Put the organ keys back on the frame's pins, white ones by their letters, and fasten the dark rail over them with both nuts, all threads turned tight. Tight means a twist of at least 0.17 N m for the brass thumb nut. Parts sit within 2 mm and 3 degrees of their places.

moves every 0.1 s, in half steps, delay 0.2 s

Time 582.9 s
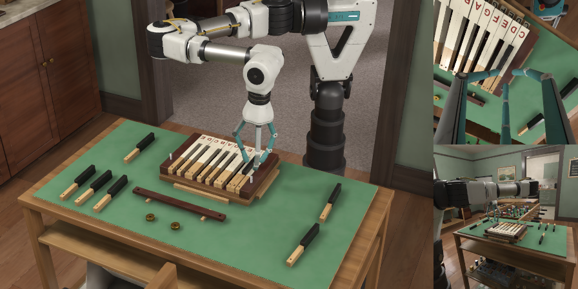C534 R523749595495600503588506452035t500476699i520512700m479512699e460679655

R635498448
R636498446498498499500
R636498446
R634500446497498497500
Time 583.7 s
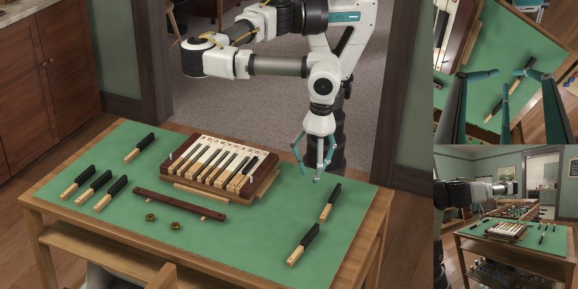C534 R563749578496600502588504453035t500476699i520512700m479512699e487679624

R534550489
R514540498
R506524500
R502510501499500498500
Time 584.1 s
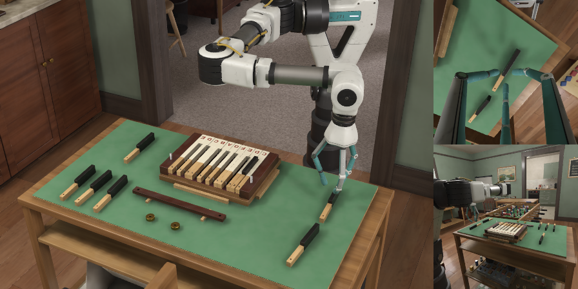C534 R574755573496600502589504454035t500476699i520512700m479512699e497681617

hold
R501500502
hold
hold
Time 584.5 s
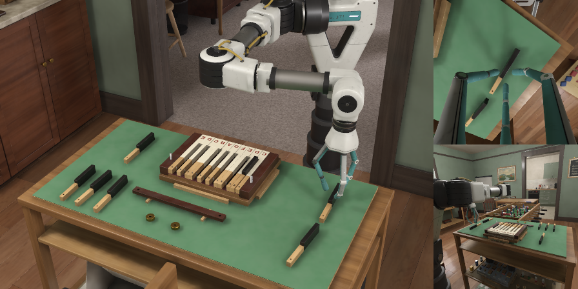C534 R575758573497600501589503454035t500476699i520512700m479512699e497683617

R501518502
R501536502i499499500
R501544502t500505499i494496498m506496498
R501538502t500502500i498499500m502499500
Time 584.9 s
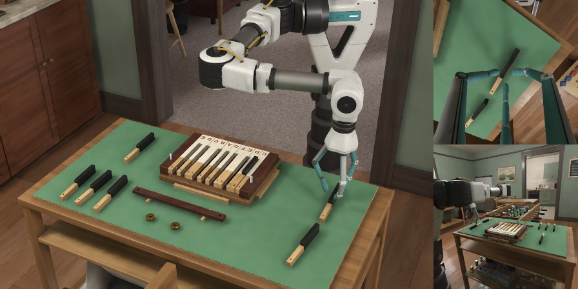C534 R575759573497600501589503454035t500476699i520512700m479512699e497684617

R501526502t500504500i497498500m503498500
R501514502t500504501i498499501m502499501
Rm503498500
Rt500503499i496497499m504498499
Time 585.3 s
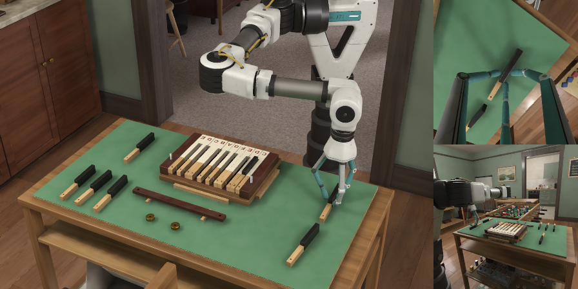C534 R575765573497600501589503454026t500480699i516510699m483510699e497687618

Rt500509497i488493496m511494496
R503498503t500505500i497498500m503498501
Rt500498501i503501502m501499502
Ri505501501m500498501
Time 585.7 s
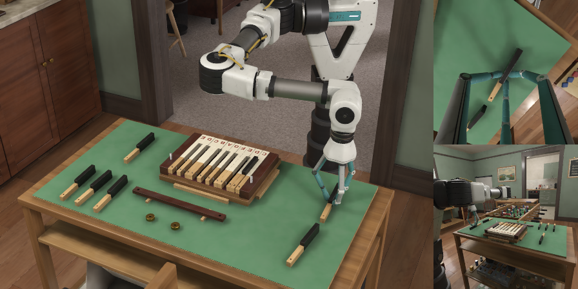C534 R575766573497600501589503454013t500485699i509507698m490507697e497688618

Rt500504499i497497499m502497499
Rt500512497i488493496m509494496
Rt500517495i482489493m516490493
Rt500516494i485489493m516488492
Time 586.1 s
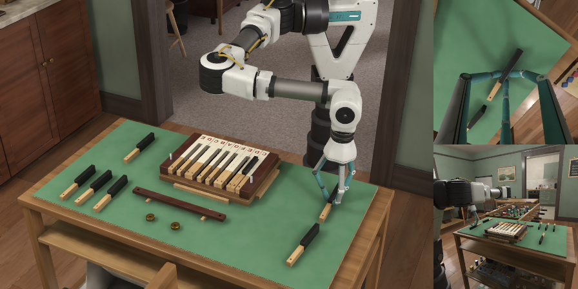C534 R575766573497600501589503454014t500484700i511507699m490507699e497688618

Rt500517494i488489494m512489494
hold
hold
R501474502i488488494
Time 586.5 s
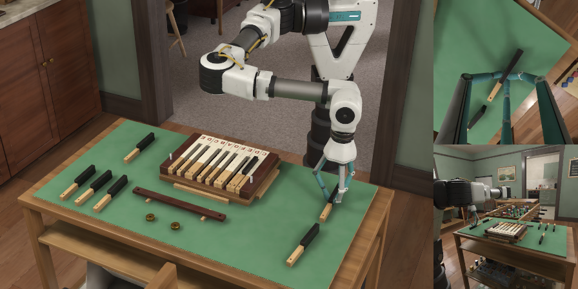C534 R575766573497600501589503454007t500486699i505506697m495506697e497688618

R499448502
R494412506e489454504
R481392512501500502500
R451392525
R420406539i489488494m511488494
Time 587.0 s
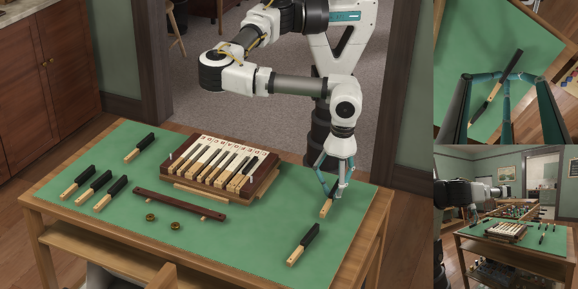C534 R574760573497600501589503454007t500486699i505506697m495506697e497685618

R390438550
R373464558501500502500
R364486562503502503500e393492595
R362494563
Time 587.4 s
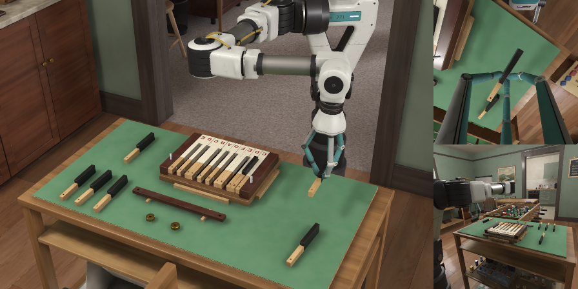C534 R564745578497600501589503454007t500486699i505506697m495506697e487677624

R363496565
R363496565i489487494m510487494
R363496565501500504500
R364498562
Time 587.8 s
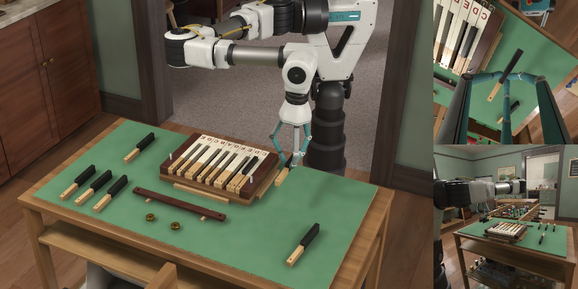C534 R543744587496600502588504453007t500486699i505506697m495506697e471677639

R374500559
R391506552
R422520539502502501500i490486494
R451530525
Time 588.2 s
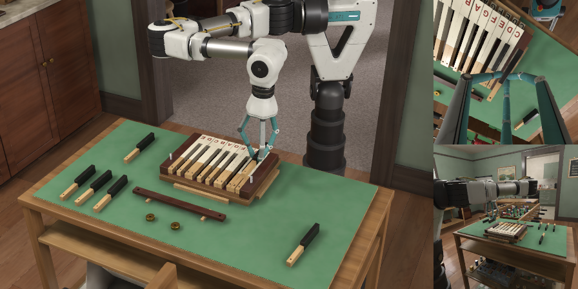C534 R521744596495600502588505454007t500486699i504506697m495506697e459678658

R477530513
R491520505501500502500
R499510504
Ri491486494m509487495
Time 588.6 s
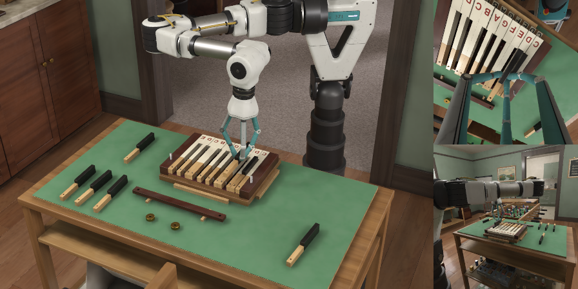C534 R511748601495600503588506453007t500486699i504506697m495506697e454679668

R502500501
hold
hold
R502500501i487490494m513490494
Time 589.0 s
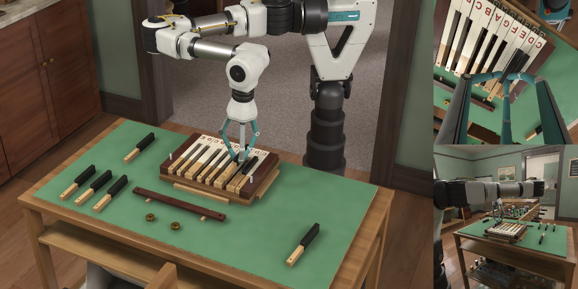C534 R510749601495600503588506453007t500486699i505506697m495506697e454680668

R502504501
R502508501501500502500
R502512501
R502514501
R502514501
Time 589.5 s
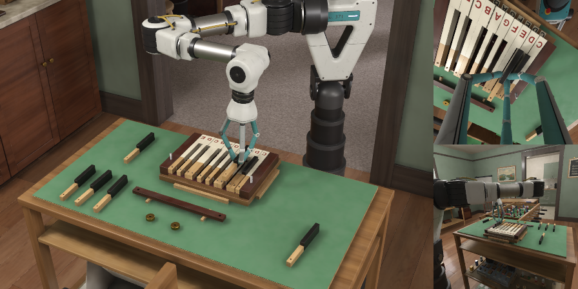C534 R510750601495600503588506453007t500486699i504506698m495506697e454680668

R503514503
R503512503
R502512501
R501512502
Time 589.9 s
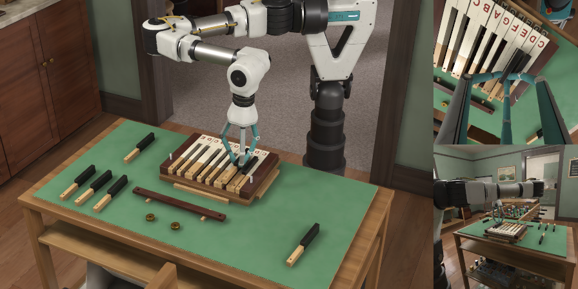C534 R510753601494600504588507453007t500486699i504506698m495506697e454681667

R501514502
R503512503i487488493m512488493
R502508501
R502504501
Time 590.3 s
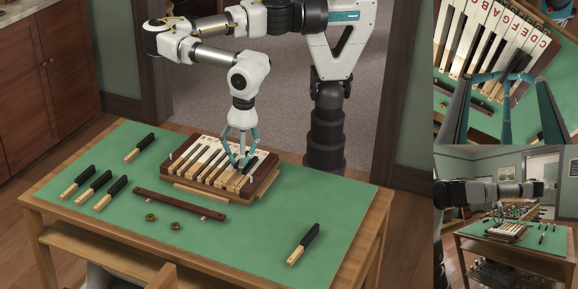C534 R510755601494600504588507453007t500486699i504506698m495506697e454681667

hold
hold
Rt500512496i491491495m509491495
Rt500504499i497497499m503497499
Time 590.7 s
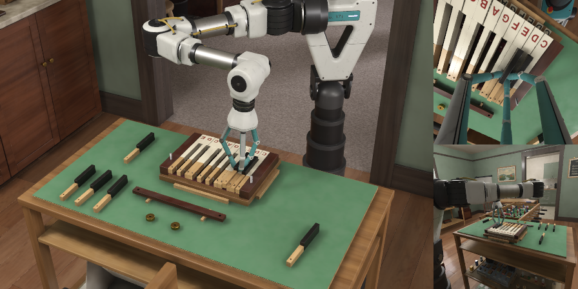C534 R510756601494600503588507453007t500486699i504506697m495506697e454682667

Rt500499500i501500500m499500500
Rt500499500i501501500m499501500
Rt500499500i502501500m498501500
Rt500498500i502501500m498501500
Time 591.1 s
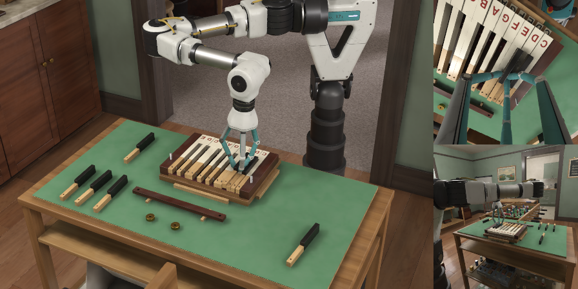C534 R510756601494600503588507453009t500484699i505507698m495507698e454682667

Rt500494500i508503501m492503501
Rt500493500i511504502m489504502
Rt500494500i513504502m487504502
Rt500499500i513503502m488504502
